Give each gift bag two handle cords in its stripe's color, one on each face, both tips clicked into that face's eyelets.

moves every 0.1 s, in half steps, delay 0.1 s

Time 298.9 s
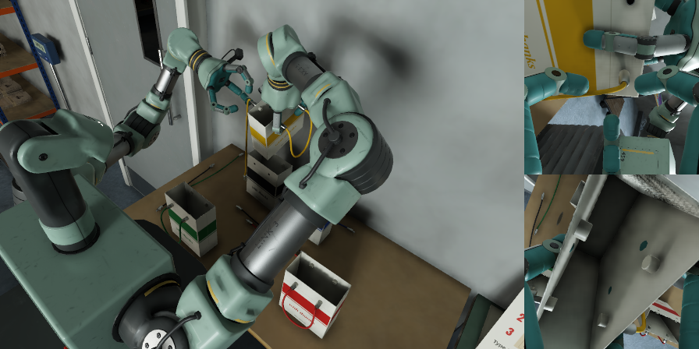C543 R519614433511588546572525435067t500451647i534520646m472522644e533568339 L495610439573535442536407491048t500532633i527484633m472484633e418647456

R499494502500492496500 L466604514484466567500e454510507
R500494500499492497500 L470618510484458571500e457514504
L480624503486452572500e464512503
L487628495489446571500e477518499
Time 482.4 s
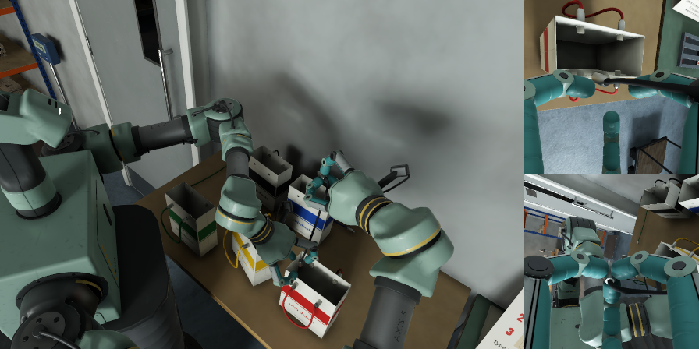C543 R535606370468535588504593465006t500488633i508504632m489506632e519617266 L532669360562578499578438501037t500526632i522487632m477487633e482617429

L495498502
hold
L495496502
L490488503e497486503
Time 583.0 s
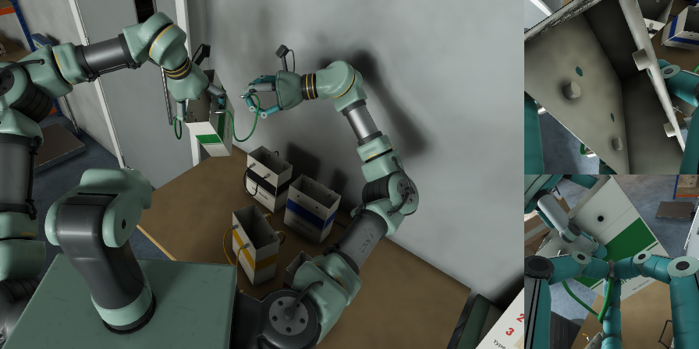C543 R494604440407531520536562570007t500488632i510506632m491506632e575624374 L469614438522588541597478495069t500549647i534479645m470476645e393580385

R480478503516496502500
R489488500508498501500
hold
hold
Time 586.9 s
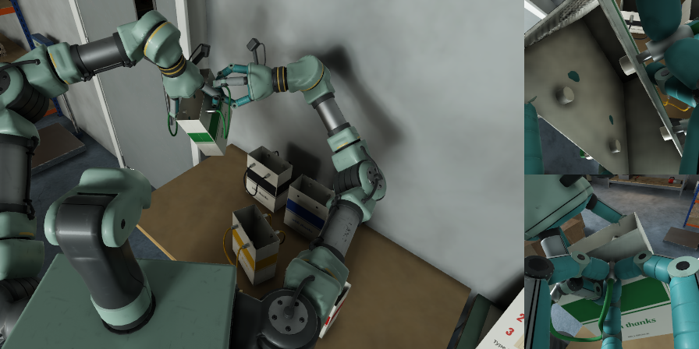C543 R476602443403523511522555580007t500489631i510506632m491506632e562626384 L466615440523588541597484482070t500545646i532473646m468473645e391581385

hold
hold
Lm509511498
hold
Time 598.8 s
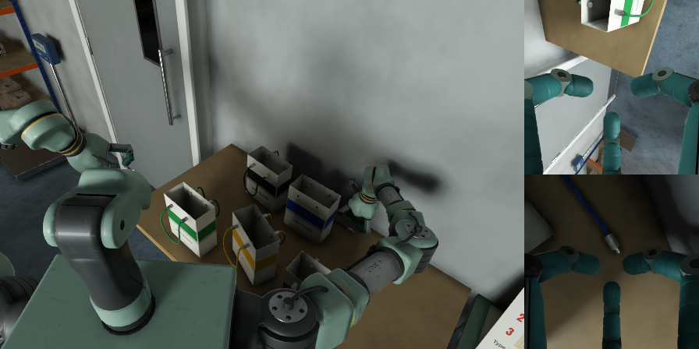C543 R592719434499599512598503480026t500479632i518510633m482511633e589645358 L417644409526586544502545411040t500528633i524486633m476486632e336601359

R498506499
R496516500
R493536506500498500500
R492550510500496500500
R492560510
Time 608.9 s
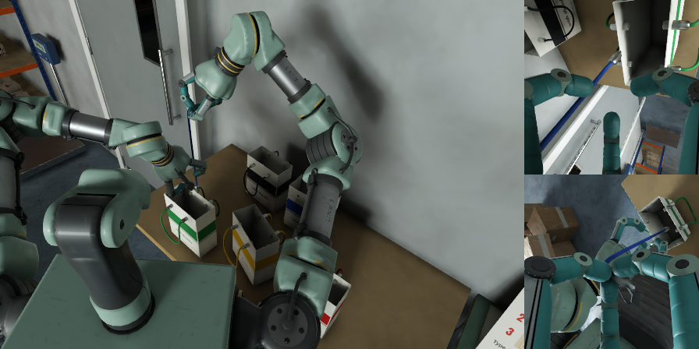C543 R465607423443582510575556465006t500491630i511503632m488504632e544604388 L458659420523587544471549418040t500528633i524486633m476486632e375596388

hold
hold
hold
Rt500502500
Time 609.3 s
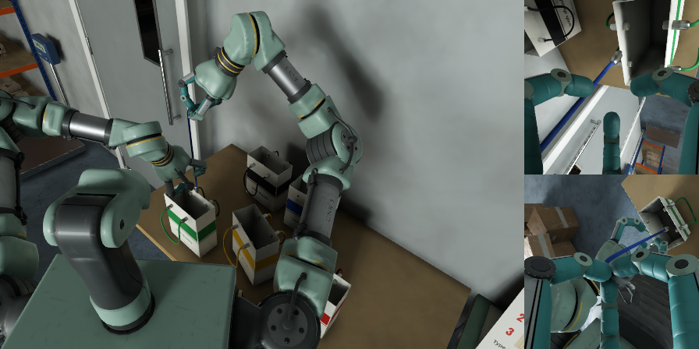C543 R465607423443582510575556465006t500491630i511503633m488504632e544604388 L458659420523587544471549418040t500528633i524486633m476486632e375596388

hold
Rt500502499
Rm510497495
hold
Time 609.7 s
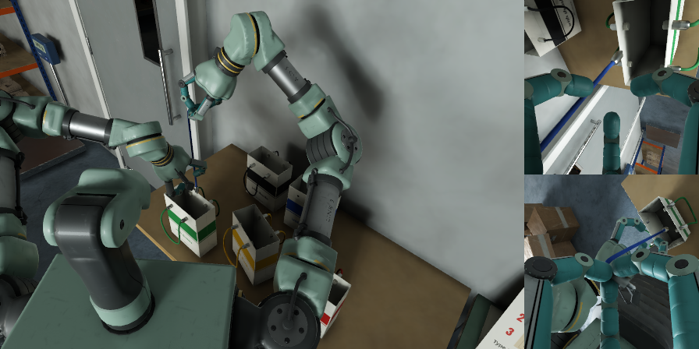C543 R465607423443582510575556465005t500492630i511503633m488504632e544604388 L458659420523587544471549418040t500528633i524486633m476486632e375596388

hold
Ri490498494
hold
Rt500502500
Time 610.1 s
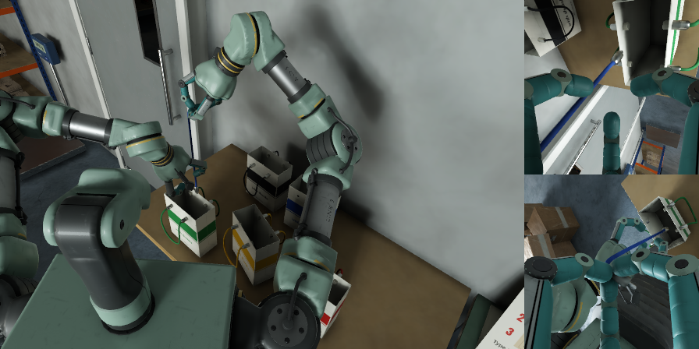C543 R465607423443582510575556465005t500492630i511503633m489503633e544604388 L458659420523587544471549418040t500528633i524486633m476486632e375596388

hold
hold
hold
Ri490497494
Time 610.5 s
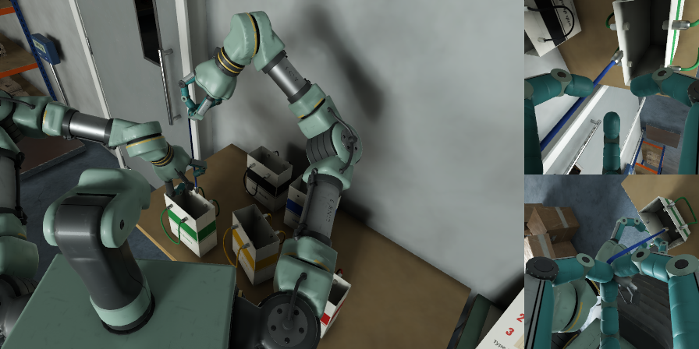C543 R465607423443582510575556465004t500493630i511503633m488503633e544604388 L458659420523587544471549418040t500528633i524486633m476486632e375596388

hold
hold
hold
Rm510497494
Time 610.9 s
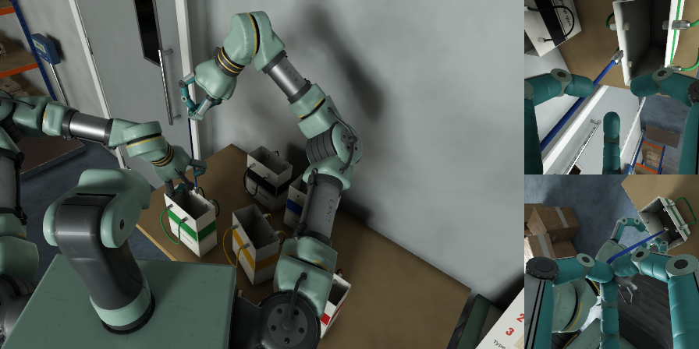C543 R465607423443582510575556465004t500493630i511503633m488503633e544604388 L458659420523587544471549418040t500528633i524486633m476486632e375596388

hold
hold
Rt500502499i489497494
hold
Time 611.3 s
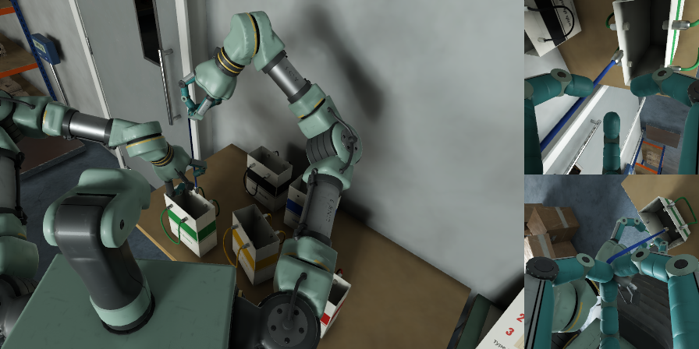C543 R465607423443582510575556465004t500493630i511503633m488503633e544604388 L458659420523587544471549418040t500528633i524486633m476486632e375596388

hold
hold
hold
hold
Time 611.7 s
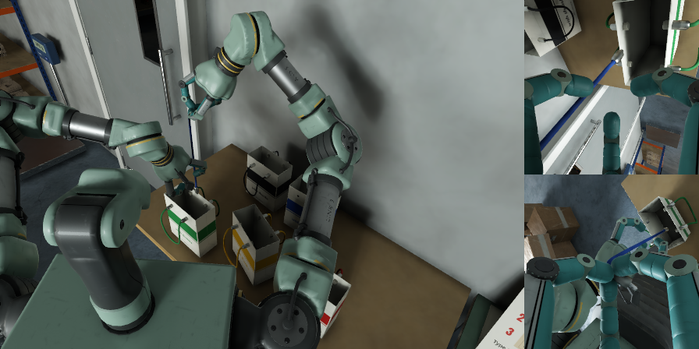C543 R465607423443582510575556465004t500494630i510502634m488503633e544604388 L458659420523587544471549418040t500528633i524486633m476486632e375596388

Rm511498494
hold
hold
hold
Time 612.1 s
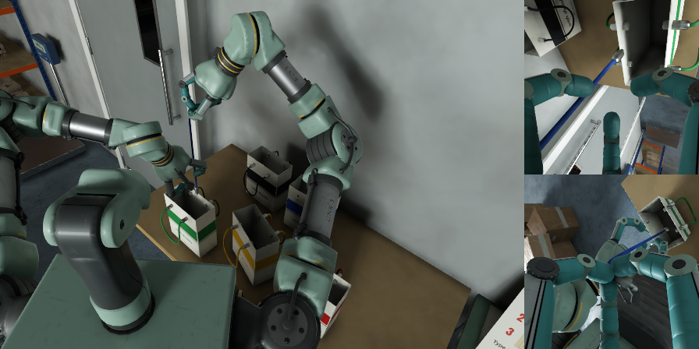C543 R465607423443582510575556465003t500494630i510502633m489503633e544604388 L458659420523587544471549418040t500528633i524486633m476486632e375596388

hold
hold
hold
hold
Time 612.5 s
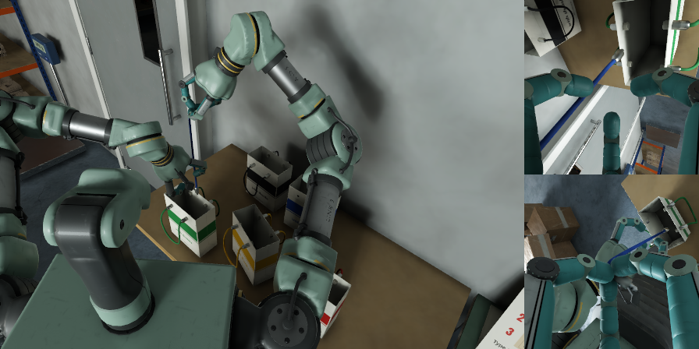C543 R465607423443582510575556465003t500494630i510502633m489503633e544604388 L458659420523587544471549418040t500528633i524486633m476486632e375596388

hold
hold
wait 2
L503504499
L504512501501500498500
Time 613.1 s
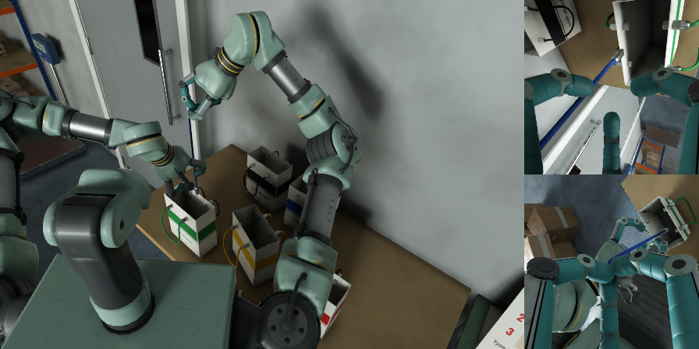C543 R465607423443582510575556465003t500494630i510502633m489503633e544604388 L458659420523587544471549418040t500528633i524486633m476486632e375596388

L509526506
L512536507501500496500t500494500i496502500m503502500
L515546510501502496500m504502500
L515548510501502496500t500495500i496503500
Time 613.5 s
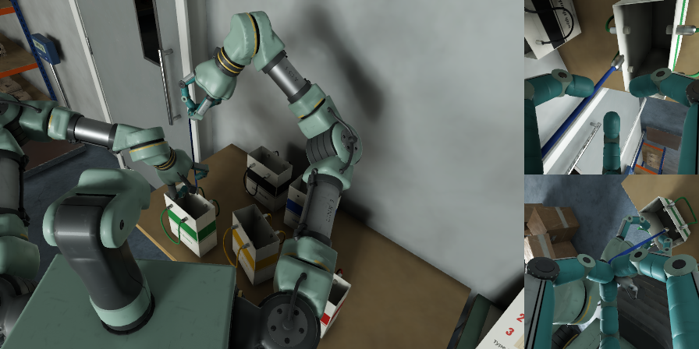C543 R465607423443582510575556465003t500494630i510502633m489503633e544604388 L459664422524586544471550418036t500525633i522487633m477487632e376598390

L515550510501502496500t500497500i496503500m504502500
L514548508501502496500t500497500i496503500m504502500
L512540507i495502500
L509528504t500497500i495502500m504502500
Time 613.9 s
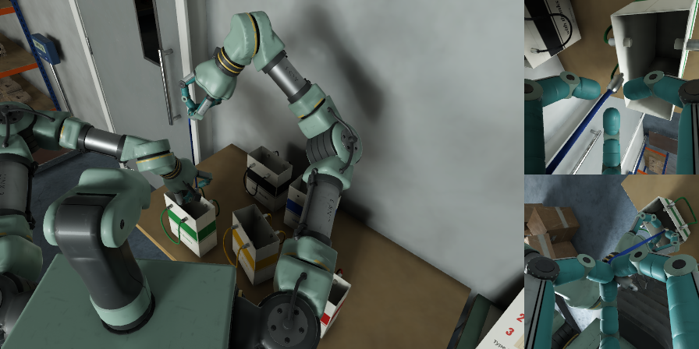C543 R465607423443582510575556465003t500494630i510502633m489503633e544604388 L462673424526586544471551419025t500521633i518490633m482489632e378605393

L506514502501500498500t500496500i495502500m504502501
Lt500496500i495503500m504502501
Lt500496500i495503500m504503500
Rm510497494 Lt500496500i495503500m505503500
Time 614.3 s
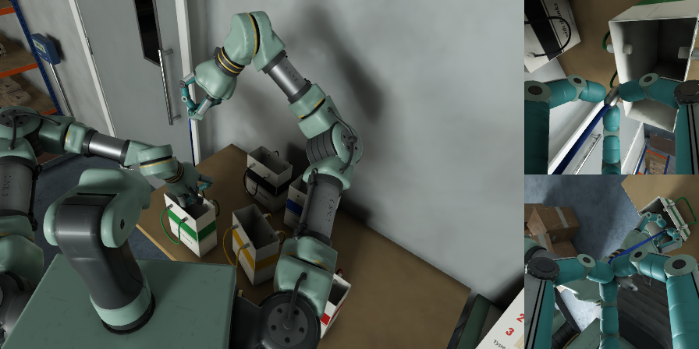C543 R465607423443582510575556465003t500494630i510502633m489503633e544604388 L463676425527585545472552419015t500516633i512493633m486492633e379608394

Lt500496500i495503500m505503500
Lt500498500i500501500m500500499
Rm510498494 Lt500494495i491505492m509505492
Rt500503499i492497495m508498495 Lt500488490i482510483m517510484
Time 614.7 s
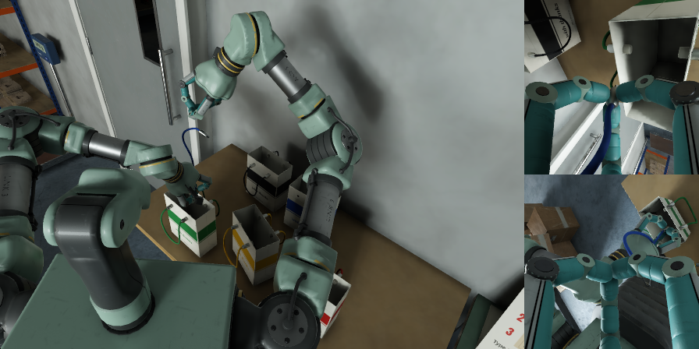C543 R465607423443582510575556465000t500493630i507503632m492502632e544604388 L463676425527585545472552419010t500513633i510495634m488493633e379608394

Rt500500502i497500500m503500500 Lt500482485i476513476m524514477
Rt500502502i496499500m505499500 Lt500482486i478513478m523513479
Rt500501502i498500500m503500500 Li478513479
Rt500501500i495498497m505499497
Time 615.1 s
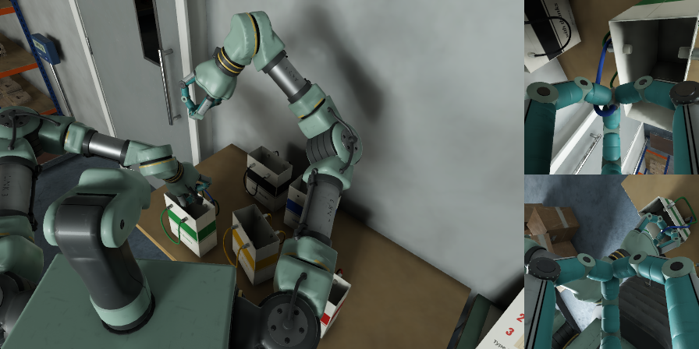C543 R465607423443582510575556465000t500494632i508503634m492503634e544604388 L463676425527585545472552419007t500512632i508496632m490494632e379608394

Rt500502499i494497496m505498496
hold
hold
hold
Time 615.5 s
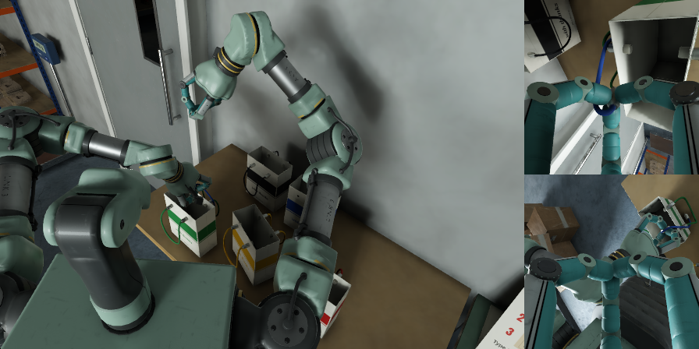C543 R465607423443582510575556465000t500494632i507504634m492503634e544604388 L463676425527585545472552419007t500512632i508496632m490494632e379608394

hold
hold
Rt500501499i494498496
Rm505499497
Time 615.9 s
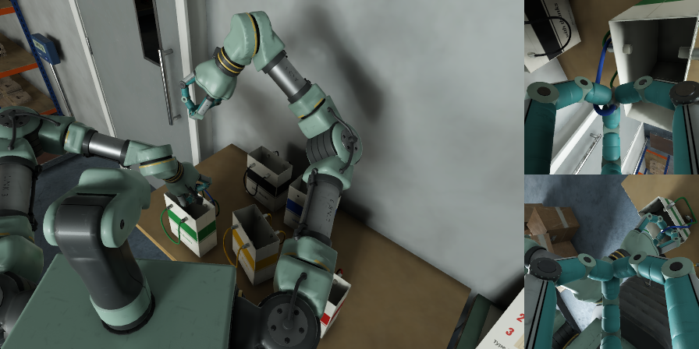C543 R465607423443582510575556465000t500494632i507504634m492503634e544604388 L463676425527585545472552419007t500512632i508496632m490494632e379608394

hold
hold
Ri495498496
hold
Rt500501499
hold
hold
Rm504499497
hold
hold
hold
Rt500500499i495499497
hold
hold
Rt500501500
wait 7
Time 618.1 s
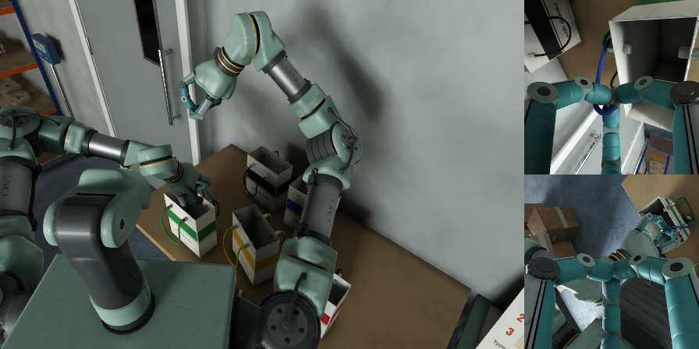C543 R465607423443582510575556465000t500493631i507504634m493504633e544604388 L463676425527585545472552419007t500512632i508496632m490494632e379608394

hold
hold
hold
hold
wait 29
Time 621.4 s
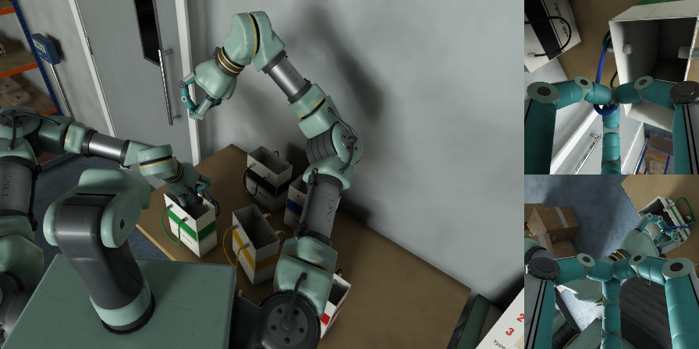C543 R465607423443582510575556465000t500493631i507504634m493504633e544604388 L463676425527585545472552419007t500512632i508496632m490494632e379608394

R509506499503496499500t500500501i497499498m503499499
R523514501504492495500t500486509i510506507m490506507
R547534506509484489500t500460515i536521514m465521514
R571550511513476484500t500444513i551530512m453527512
R592568518515468478500t500454505i543525505m458525505 L503496497
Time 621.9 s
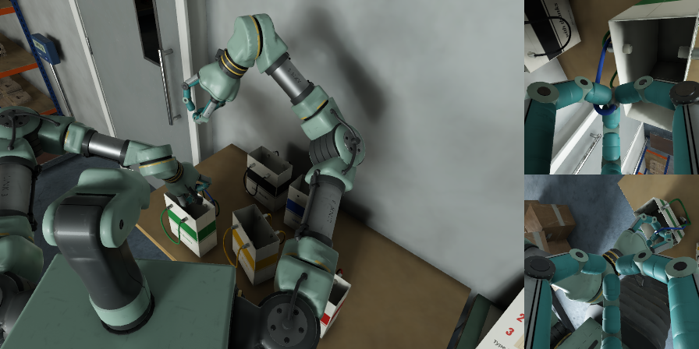C543 R468610423445583510577555469026t500478641i517511641m482510641e546605387 L463676425527585545472552419007t500512632i508496632m490494632e379608394

R608578522517462474500 L507494499
R614584522517460474500t500490499i509505498m489506499 L520486499
R617586521517458474500t500497500i503501499 L533476498
R617586521515456474500 L550466499
